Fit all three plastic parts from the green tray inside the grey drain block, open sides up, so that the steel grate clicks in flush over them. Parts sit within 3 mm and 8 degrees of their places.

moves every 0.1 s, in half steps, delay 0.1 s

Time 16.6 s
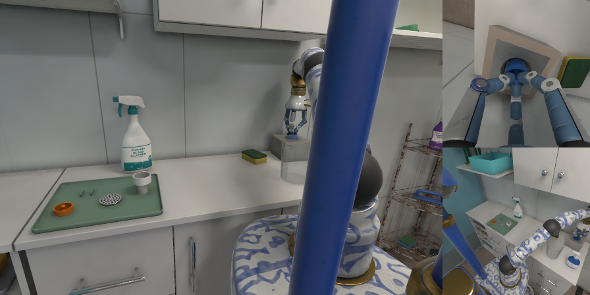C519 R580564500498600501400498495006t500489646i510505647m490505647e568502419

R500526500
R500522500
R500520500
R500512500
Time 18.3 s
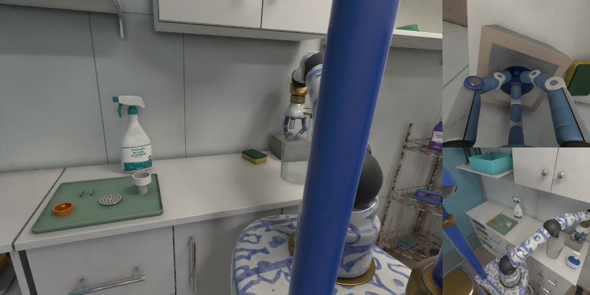C519 R580571500498600501400498495019t500481646i514508646m485508646e568502419

Rt500487501i518510501m485509501
Rt500486502i518510502m485509502
Rt500486503i518510503m484509503
Rt500485504i518510505m484509504
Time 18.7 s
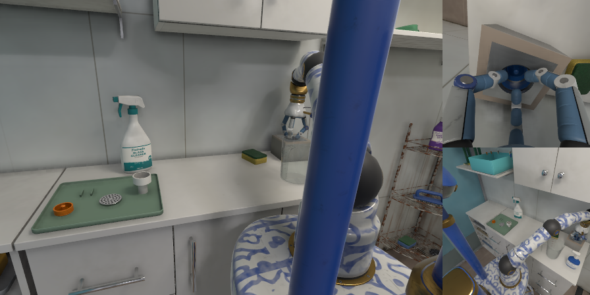C519 R580570500498600501400498495032t500476643i521512642m479512643e568502419

R502498499t500483504i519511505m483510504
R502484499t500482505i520511506m482510505
R495468494t500481505i521512506m480511505
R481458484t500481505i521512506m481511505
R458468473t500505499i495497499m506497499
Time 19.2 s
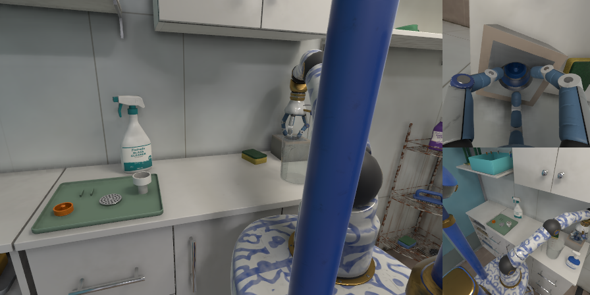C519 R580567499498600501400498495060t500463648i534520647m467519647e568501418

R431478456t500521494i476486493m524486493
R412486444t500508498i496498498m504497498
R404492437t500501500i500501500m501500500
R404494437t500498501i501501501m499501501
